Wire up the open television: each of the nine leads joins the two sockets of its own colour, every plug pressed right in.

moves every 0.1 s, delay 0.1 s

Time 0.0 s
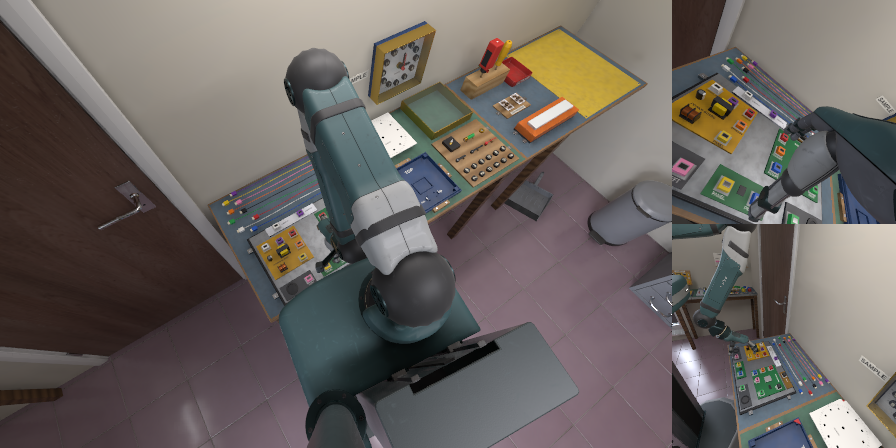C564 R493720340499600500459500591096t515488623i521606624m504606625e491590354 E476564

hold
Rm500498500
Ri498500500m500481499
Ri496500500m500456485
Ri495500500m501444462
Ri496500500m502457456
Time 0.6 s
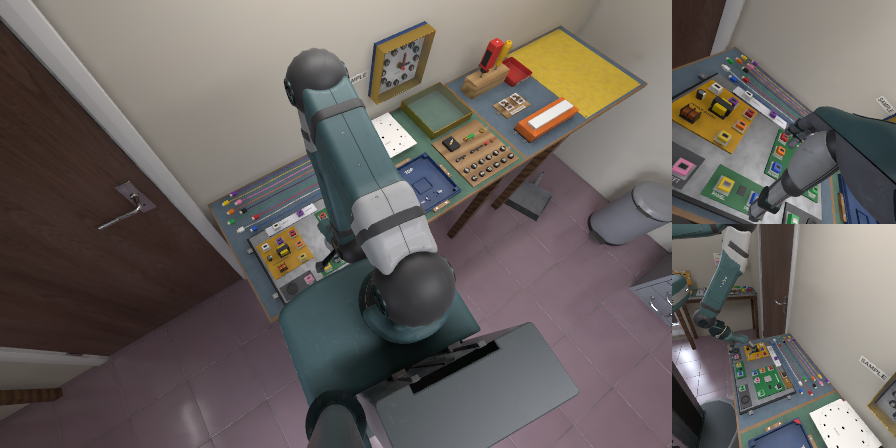C564 R493720340499600500459500591087t515488623i519605624m504575619e491590354 E476564

Rm502480467
hold
Rm501498493
Rt500501501i500498501m500500495
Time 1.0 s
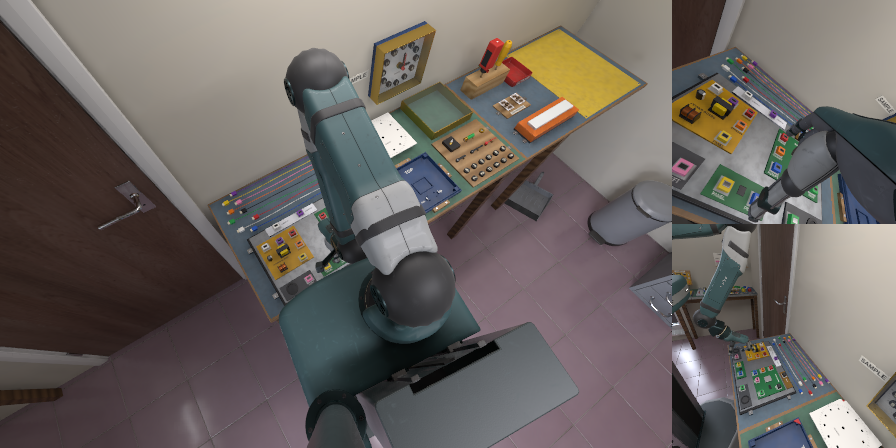C564 R493720340499600500459500591072t515488623i516605624m506544578e491590354 E476564

R491498511500498500500t500511502i500484500
R477494528500496500500t500512502
R466488530501492499500t500514501
R462482516501488498500i500489486
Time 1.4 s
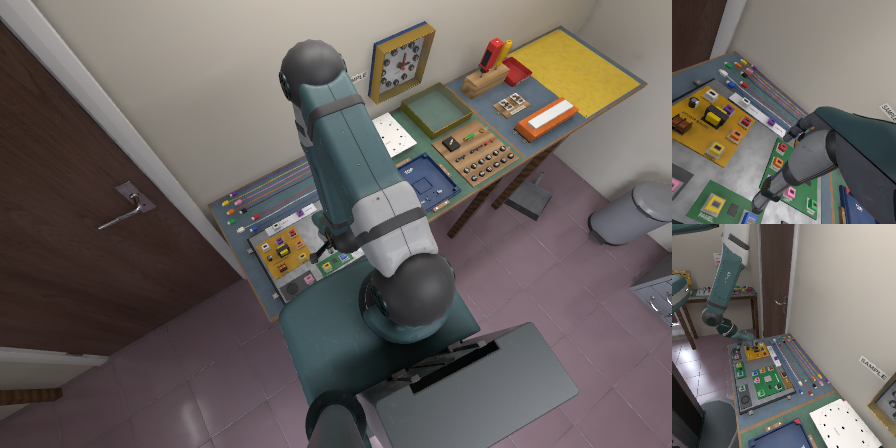C564 R487719348500600500455500589055t515497625i516590624m506544574e490585352 E476564

R459477507502485498500i500488484
R454474508503485498500t500501497i501490485
R449472511502485498500t500505493i501491493
R443471512502484498500t500511485i501490498
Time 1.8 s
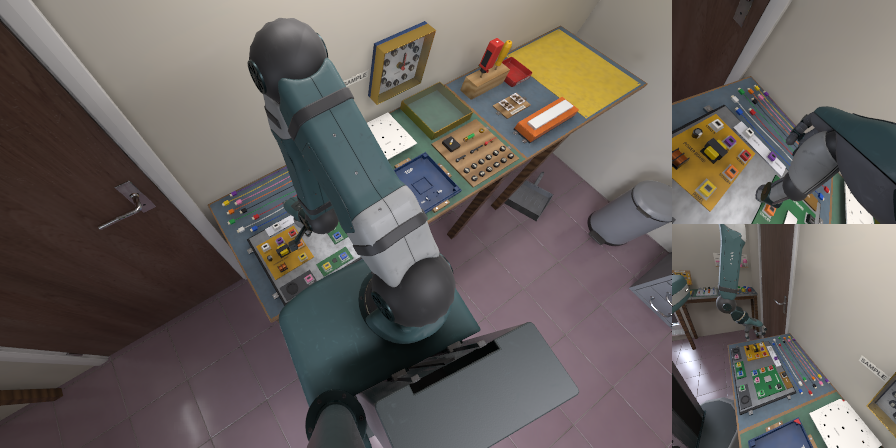C564 R469709353503600503437499578041t515504624i516577608m506544574e484571341 E476564

R440470507503483498500t500511484i501489500
R438470500503483498500t501510487i501495500
R438469493503483498500t501509494i500496500
R438468488503483498500t501510498
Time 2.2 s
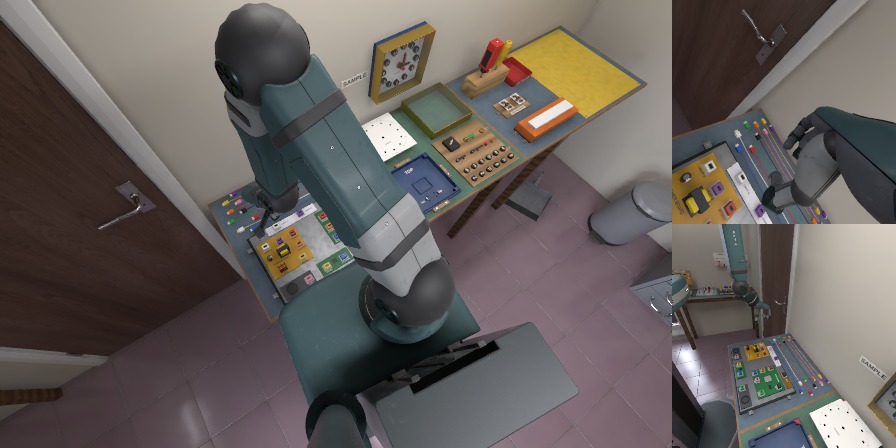C564 R444696355505600508420499560023t516518607i517567608m506544574e480558327 E476564

R439469483503483499500t500505499i500497499
R441469478504483499500t501508497i502489495m500500497
R443470473504483499500t501502500i500499500m500499500
R444470470503483499500t501503500i500502501m500500501
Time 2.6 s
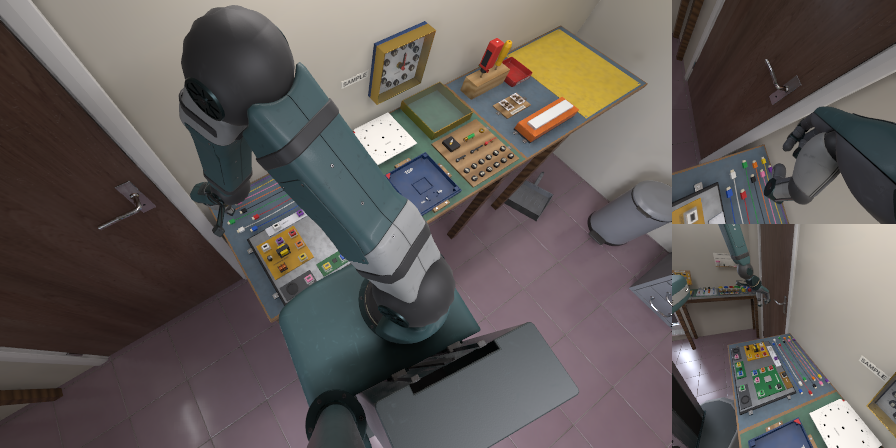C564 R419683348505599515407499537010t517527605i518560605m506544573e477552314 E476564

R445470466503484499500i499502501m500500501
R447471463503484500500t500501501i499503501m500500501
R451471459504484500500
R454471455503484500500
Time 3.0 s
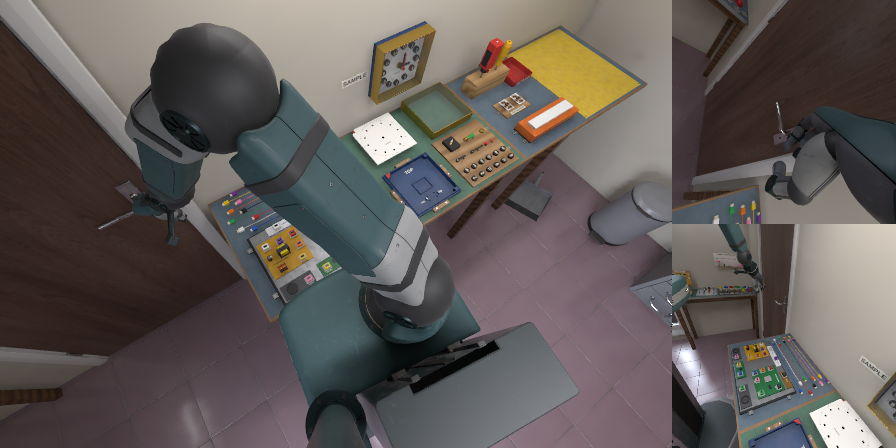C564 R397670335502598521401499514010t518529606i518564607m506543574e474549303 E476564

R457473455503485500500
R461475459503486500500
R469480466502489500500
R478486476501493500500
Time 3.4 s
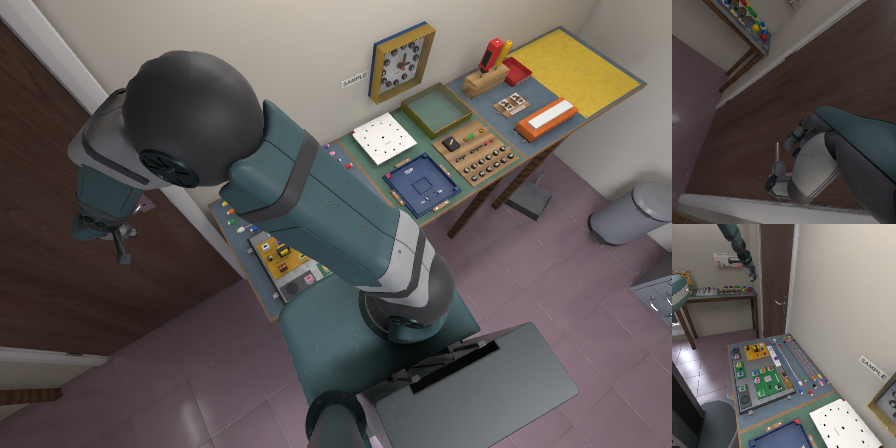C564 R379659318498597526400500492010t517529607i517565608m506543575e472548295 E476564

R488493486501496501500
hold
hold
R500500499
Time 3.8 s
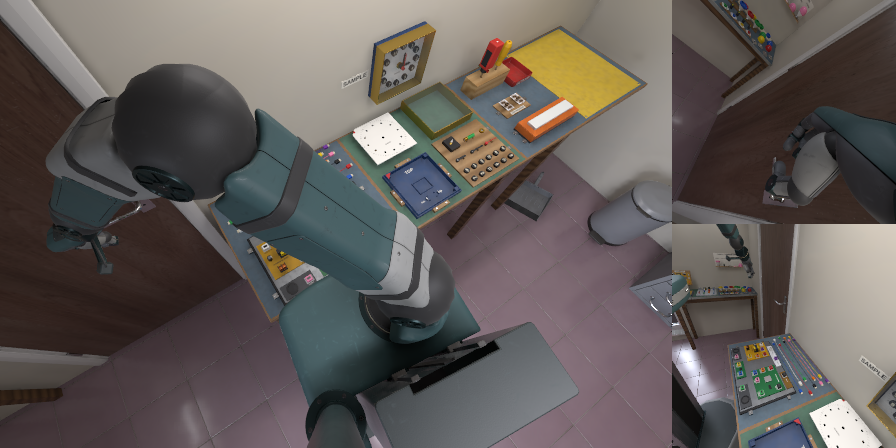C564 R375657313496596527401499487010t517529607i517565608m506543575e471548292 E476564

hold
R500500500 E502500
E514499
E537498
E567496
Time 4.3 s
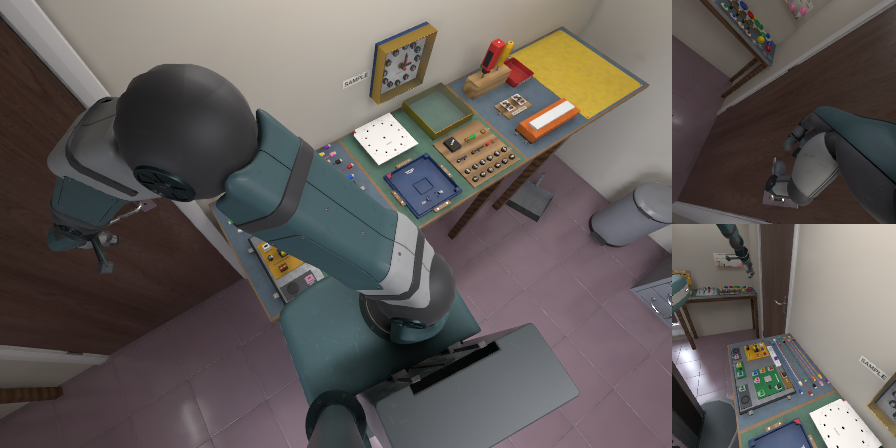C564 R375657314496596527401499489010t517529607i517565608m506543575e472548292 E477564

E597494
E624493
E645492
E660491
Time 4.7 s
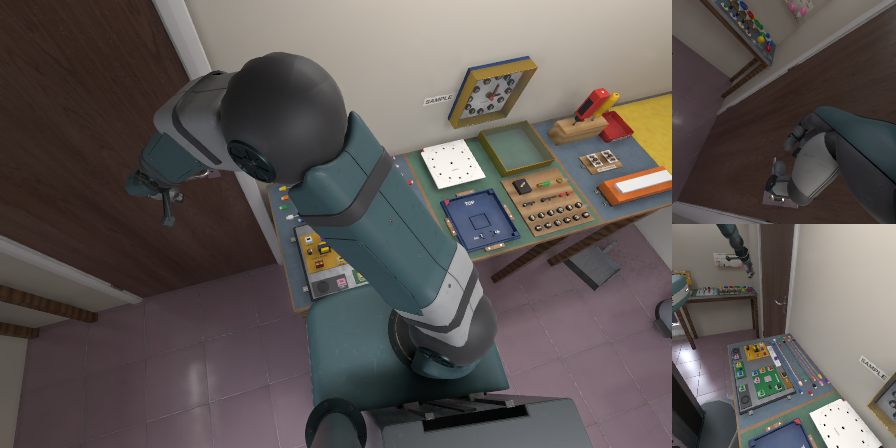C563 R410657351506596526403499524010t517529607i517565608m506543575e493549298 E497563

E668490
E668490
E661490
E647491
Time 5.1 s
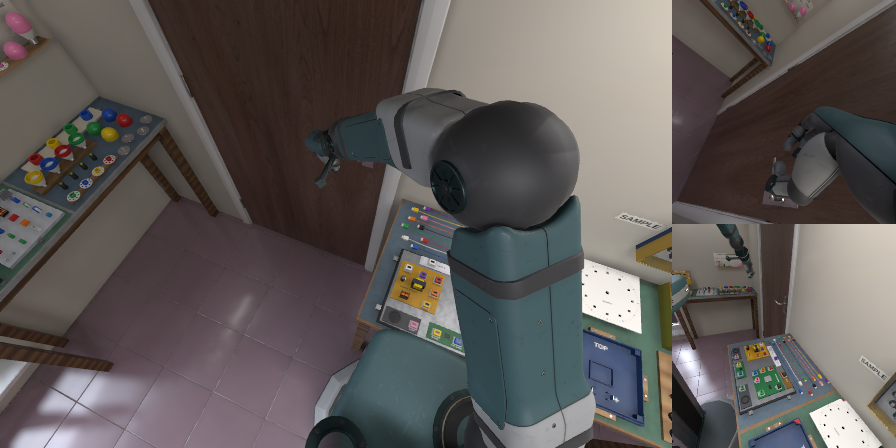C561 R506658380521596517441499580010t517529607i517565608m506543575e535549286 E537561

E626492
E600494
E569496
hold
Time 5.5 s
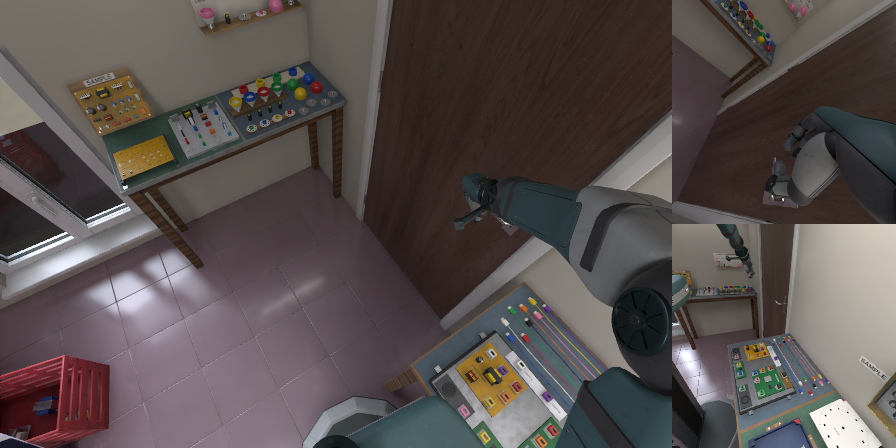C559 R585658352527596502494499600010t517529607i517565608m506543575e558550257 E570559

hold
hold
hold
hold
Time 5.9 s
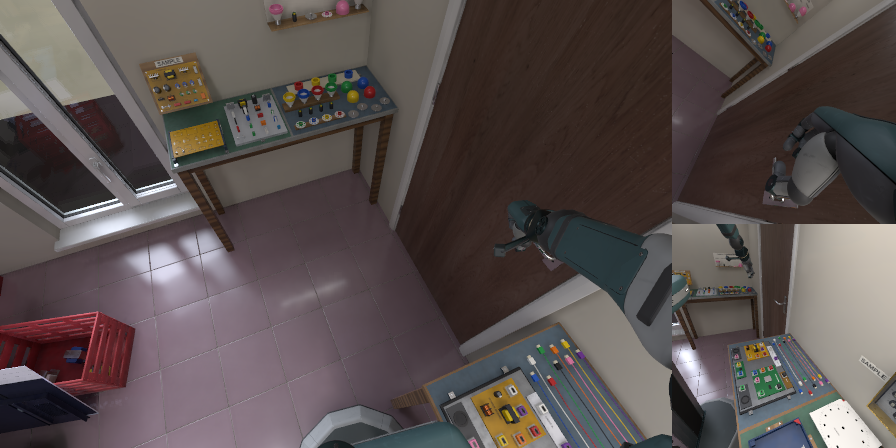C558 R600658340527596499507499600010t517529607i517565608m506543575e560550249 E577558

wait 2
B497500500
B486500500
B472500500
B462500500
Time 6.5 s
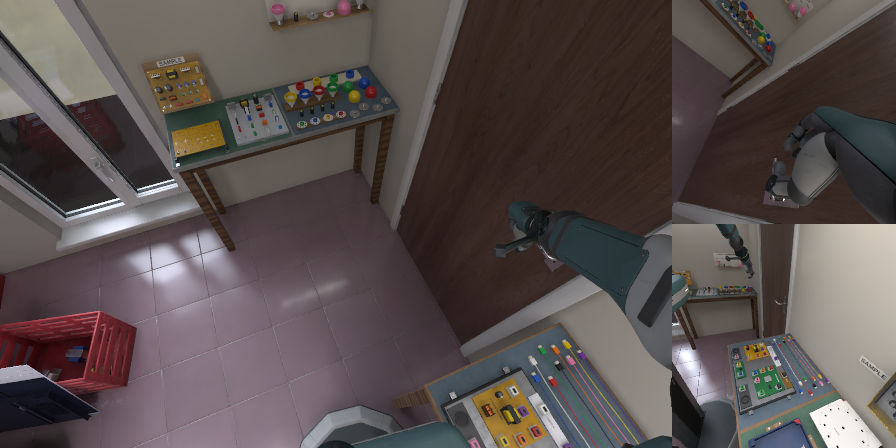C558 R599659339527596499507499600010t517529607i517565608m506543575e559550249 E577558

B463500500
B475500500
B491500497
B499500487
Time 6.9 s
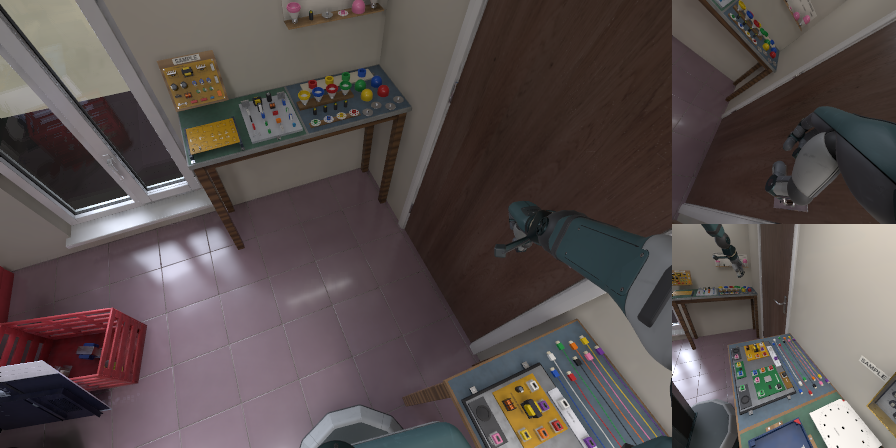C558 R601658339527596499507499600010t517529607i517565608m506543575e562550249 E577558

B499500472
R499499499 B497500456
R498498498 B495500444
B494500435
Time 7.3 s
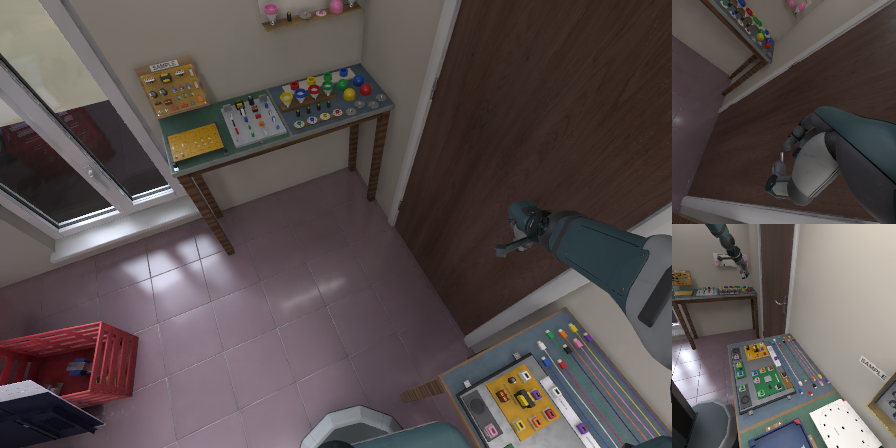C558 R600658339527596499507499600010t517529607i517565608m506543575e560550249 E577558

B494500429
R501500499 B494500426
B494501428
B495500434
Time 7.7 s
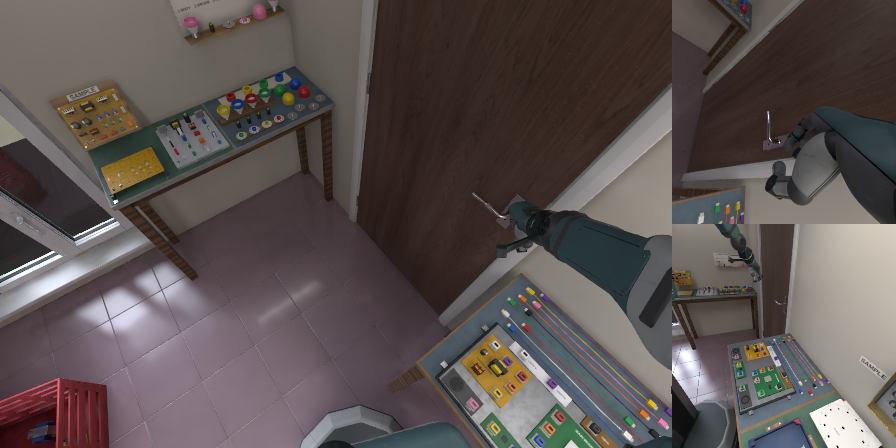C558 R600658339527596499507499600010t517529607i517565608m506543575e560550249 E577558

R500500500 B495500443
R500500501 B496500454
B497500467
R499500500 B499500483
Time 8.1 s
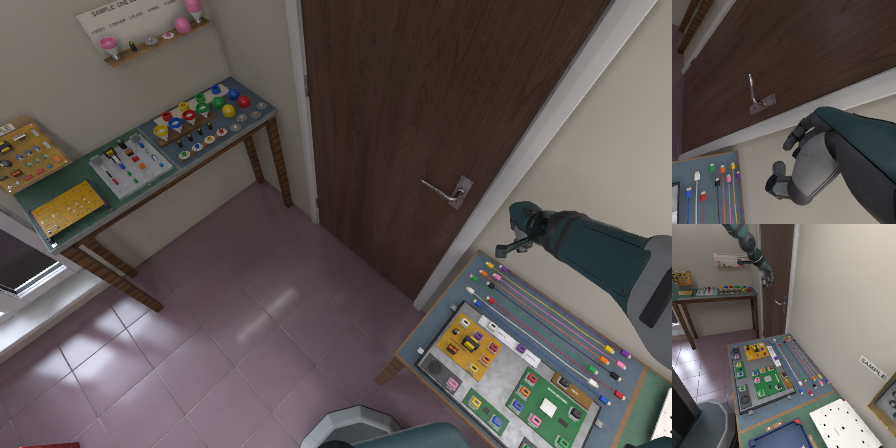C558 R600658339527596499507499600010t517529607i517565608m506543575e560550249 E577558

R499500500 B500500492
B501500488
B501500476
B501500462
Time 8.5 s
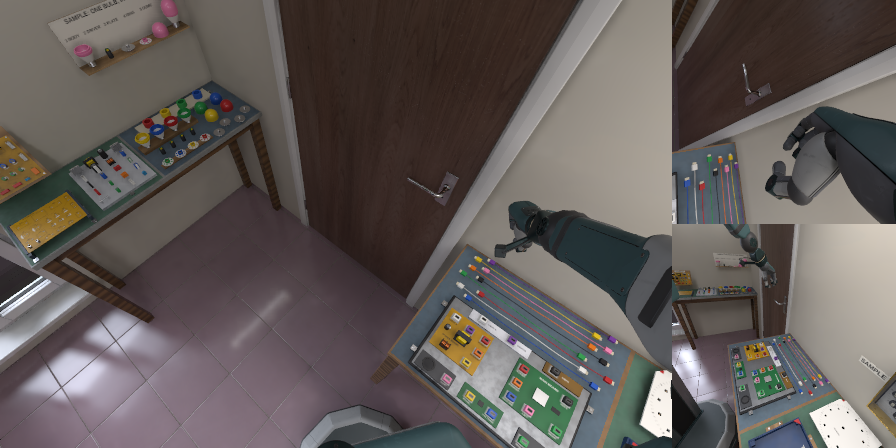C558 R600658339527596499507499600010t517529607i517565608m506543575e560550249 E577558

R502500499 B502500451
B503500441
R501500500 B503500433
R501500499 B503500427
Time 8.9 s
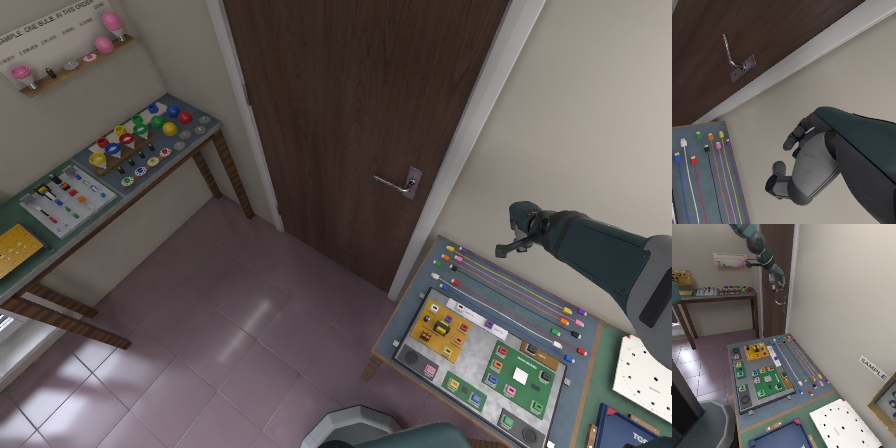C558 R600658339527596499507499600010t517529607i517565608m506543575e560550249 E577558

B503500423
B503500422
B503500422
B503500425
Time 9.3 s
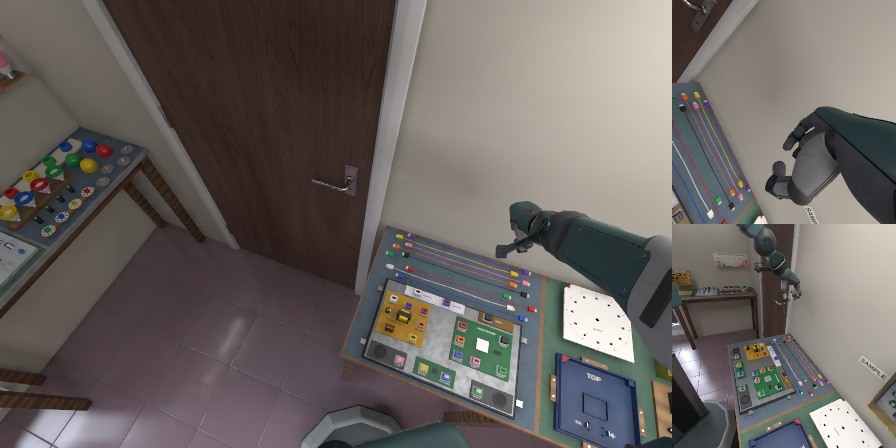C558 R600658339527596499508499600010t517529607i517565608m506543575e560550249 E577558

B503500430
B502500437
B502500446
B502500456
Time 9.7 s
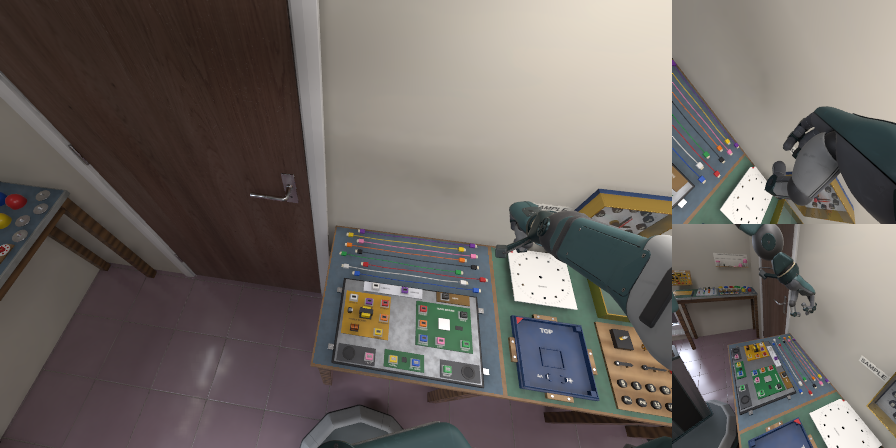C558 R600658339527596499507499600010t517529607i517565608m506543575e561550248 E577558

R499500500 B502500467
B501500480
R499500500
R498499500
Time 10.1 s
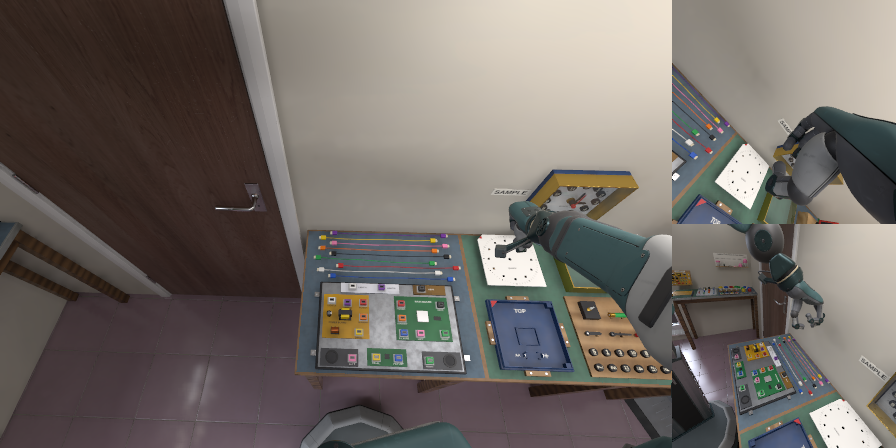C558 R600658339527596499507499600010t517529607i517565608m506543575e560550249 E577558

hold
hold
R501500500
hold
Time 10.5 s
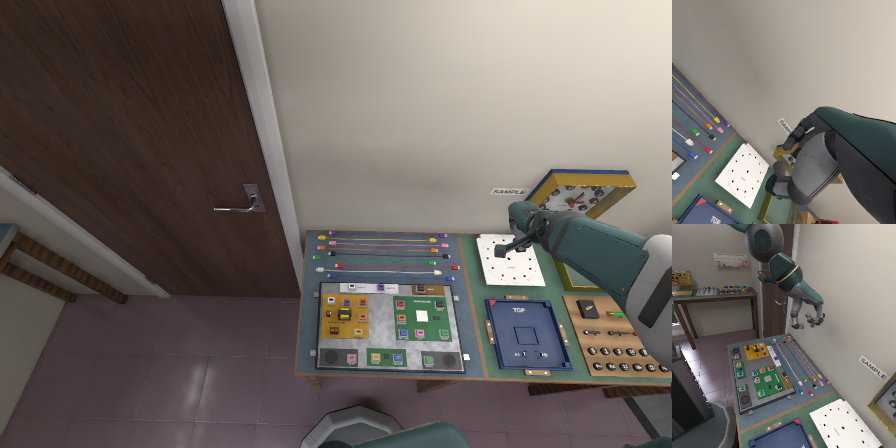C558 R600658339527596499507499600010t517529607i517565608m506543575e560550249 E577558

R500500500
hold
hold
hold
R500502500
